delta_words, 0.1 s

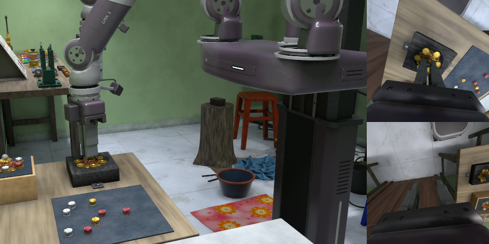R -254 186 1176, -1 100 0, 40 0 -92, 45. L -217 319 893, 1 100 0, 61 0 -79, 11. Base. Camera 1180, 0 27 96, 100 0 0

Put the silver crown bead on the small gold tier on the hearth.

R right 0 L down 1 open 15 B500500500
